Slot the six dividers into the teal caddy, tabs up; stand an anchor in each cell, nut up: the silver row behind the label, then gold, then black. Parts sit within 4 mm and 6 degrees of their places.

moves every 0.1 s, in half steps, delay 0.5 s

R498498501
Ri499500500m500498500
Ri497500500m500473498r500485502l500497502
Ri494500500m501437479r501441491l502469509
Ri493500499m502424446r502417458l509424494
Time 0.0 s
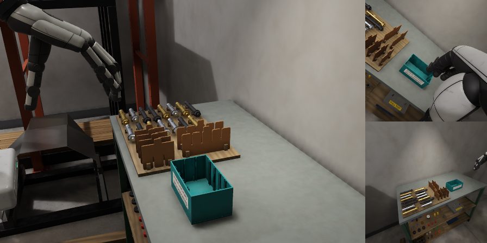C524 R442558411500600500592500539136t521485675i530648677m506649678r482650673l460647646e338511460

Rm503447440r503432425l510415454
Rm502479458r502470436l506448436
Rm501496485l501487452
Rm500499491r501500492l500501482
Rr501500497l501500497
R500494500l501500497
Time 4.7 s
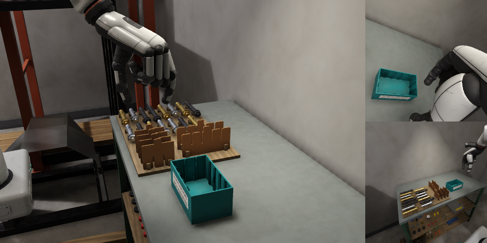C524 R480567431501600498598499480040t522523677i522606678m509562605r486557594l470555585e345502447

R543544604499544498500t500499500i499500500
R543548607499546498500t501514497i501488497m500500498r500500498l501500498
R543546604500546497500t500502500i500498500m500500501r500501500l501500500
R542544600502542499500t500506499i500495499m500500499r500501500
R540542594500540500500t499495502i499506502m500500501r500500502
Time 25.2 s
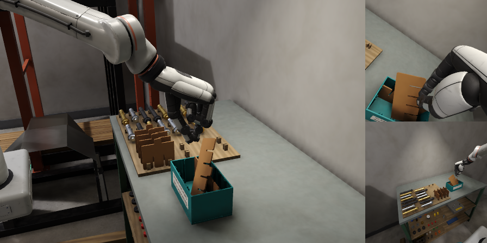C524 R505592430507600502596492525000t521556676i524574678m509565587r485562578l468560571e374504441

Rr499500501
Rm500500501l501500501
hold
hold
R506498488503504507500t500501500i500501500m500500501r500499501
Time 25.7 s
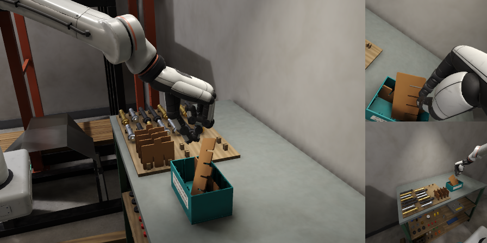C524 R505592430507600502597493525000t521556676i523574678m509562595r486559585l469557577e373504441

R513498474507506515500t500492501i499510501m500500503r500500503l500500502
R519500464511508520500t500483501i498520501m500498506r500501505l500500504
R525502461513510523500t500481500i497524501m500498506r500501505l500500504
R529508463514512527500i499514499m500499505r500500503
R533516471514512527500t500495500m500501503r500499502l500499502
R536526481515512524500
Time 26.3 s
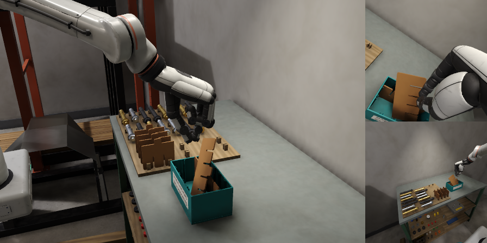C524 R505591428503600504597496523000t521555676i523575678m509562597r486559586l470557578e377505439

R537530485515512524500r500499501l501499501
R532534489512512524500r500499501l501499501
R526532494511510520500r500499501
R511526501506506511500r500499501
R498516504503502503500
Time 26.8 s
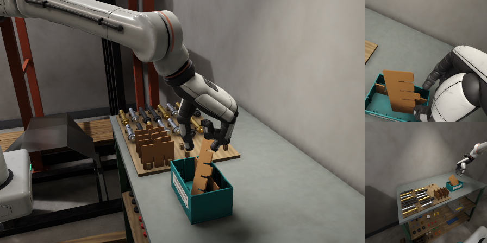C524 R512594420481597518598517514022t521536677i522597678m509561605r486559592l469556583e398516431

R495506504
hold
hold
hold
hold
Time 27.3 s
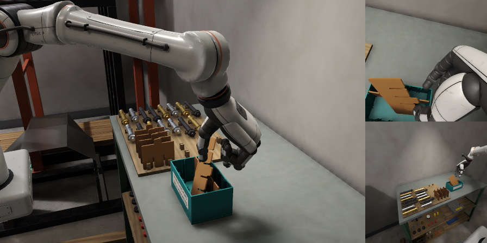C524 R518602419466590529594533508023t521536677i522598678m509562605r486557593l470555584e411527426

hold
R496496501
hold
R497496503
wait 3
R494504502t500506500i499496500
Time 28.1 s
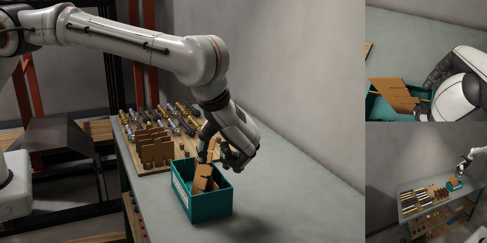C524 R518603419467590529594532508023t521536677i522598678m509562605r486557594l470555584e411527426

R491512505498500501500t500512500i500490500
R491516508t500512500i500489500
R492516506t500511500i501488500
R491518508t500502499i500498499
R491516508t501507498i501493498m500500497r500500497l501501498
R492516506498498501500t500502500i500497500m499500500r500500501l501500500
R492512506t500503500i500497500m499500500r500500499
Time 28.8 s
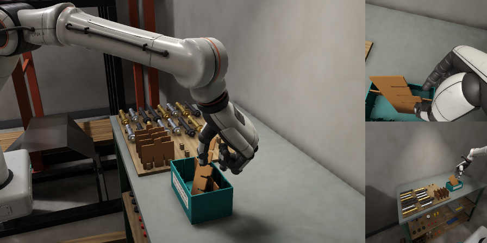C524 R517605420466590529594533508008t521546677i522589678m509562605r486557594l470555584e411526427

R494508505t500507498i501493498m500500497r500501497l500501497
Rt500499500i500502500m500500501r500500501l500500501
Rt500502500i500499500m500500501r500500501l500500501
Rt501507498i501494498m500500497r500500497l500500498
Rt501512496i502488496r500500496l501501496
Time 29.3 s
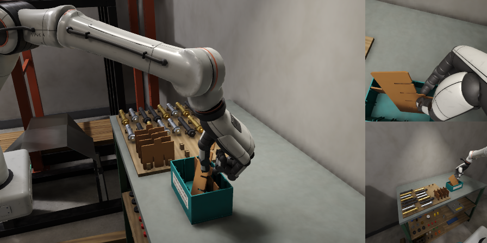C524 R516610421465589528594534509000t521553676i523581678m509562605r486557593l470555584e410526427

Rm500500495r500500496
Rm500500496r500500496l501501497
Rm500500496l501501497
Rm500500496r500501496l501501497
Rm500500496r500501496l500501497
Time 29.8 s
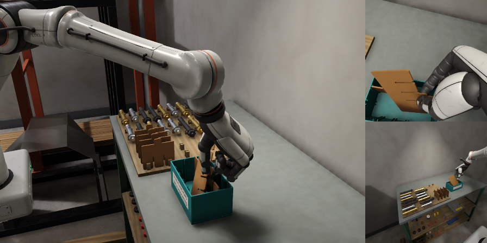C524 R515611422465589528594534509000t522557675i523577676m509562601r486557589l470556581e410525428

Rm500500496r500501496l500501497
Rm500500496r499501496l500501497
R497496500500500497500m500501496l500501497
R490486498501498492500r499502498
R482474497503494485500
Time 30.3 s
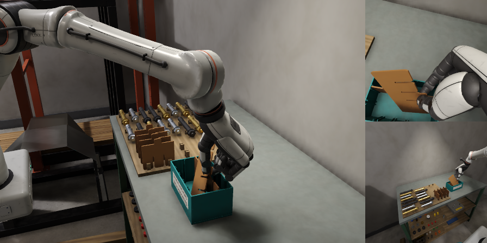C524 R515611422465590528594534509000t522558675i524577676m509562595r486558584l470558576e410525428

R477466498502492477500
R479464499503492475500
R477458503503492475500
R474452506500492474500
R472448507494492474500
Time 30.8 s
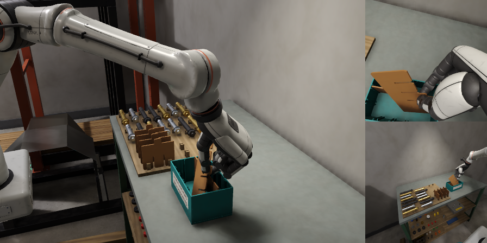C524 R514608421470591528595528511000t522558675i524577676m509563590r485560580l469559572e406522428

R473450511490492475500
R479456515485492479500
R483460517480494485500
R487466519476498489500
R491472518474500490500
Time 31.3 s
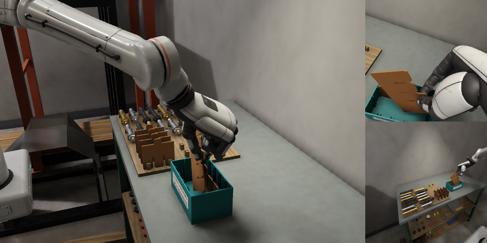C524 R509597422492596525598503519000t522558675i524577676m509563590r485560580l469559572e390511432

R491476518471500490500
R490480516470500491500
R491484518471498493500
R493490516472498491500
R494494515471500490500
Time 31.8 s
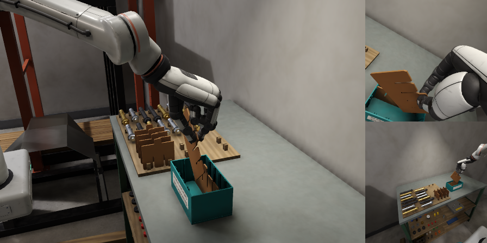C524 R506588425506600506597493524000t521558675i524577676m509563590r485560580l469559572e376505439

R493498513471500490500
R493502513471500490500
R494504515472500491500
R496506514474500493500
R494508512475498492500
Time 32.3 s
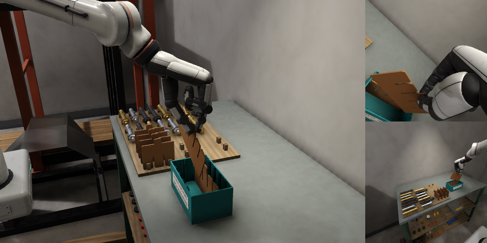C524 R505585428515597478596491526000t521558675i524577676m509563590r485560580l469559572e366503444

R495512509478498492500
R495516509479500494500
R495518509478500495500
R495518507479500494500
R497520505482500494500
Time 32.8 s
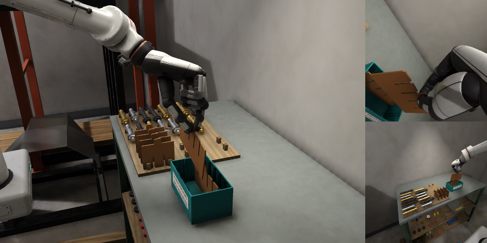C524 R504586430522586455595490528000t521558675i524577676m509563590r485560580l469559572e360502446

R498514504489500496500
hold
R499498498497500500500t502509497m500501499r500501499
hold
hold
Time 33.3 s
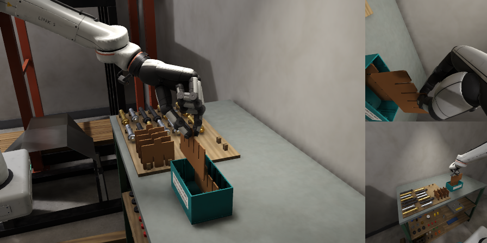C524 R504590431527575440595490530000t521558675i524577676m509563590r485560580l469559572e361502447

hold
hold
hold
R500500497
hold
